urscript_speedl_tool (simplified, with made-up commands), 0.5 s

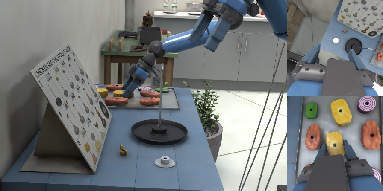R -63 448 1485, -57 81 -12, -21 0 98, 54. L 149 135 902, -45 88 -11, -24 0 97, 94. Base. Camera 474, 1 30 96, 100 -3 0

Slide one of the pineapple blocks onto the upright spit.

right: speedl(in_tool([0.040, -0.043, -0.059, 0.15, 0.00, -0.21]), a=5)
right: rq_move(114)
left: speedl(in_tool([0.000, 0.000, 0.000, 0.00, 0.00, 0.00]), a=5)
left: rq_move(0)
set_base([0.000, 0.000, 0.000])
